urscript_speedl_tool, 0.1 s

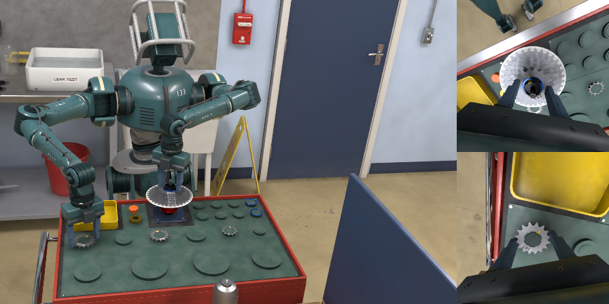R -338 916 1247, 1 100 -1, 78 0 63, 66. L -112 828 1438, 0 100 0, 93 0 -37, 51. Base. Camera 1898, 4 43 90, 100 -9 0

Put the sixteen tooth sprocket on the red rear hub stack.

speedl(in_tool([0.001, 0.011, -0.035, 0.00, 0.00, 0.00]), a=5) # right
rq_move(120) # right
speedl(in_tool([-0.001, 0.000, -0.039, 0.00, 0.00, 0.00]), a=5) # left
rq_move(136) # left
set_base([0.000, 0.000, 0.00])
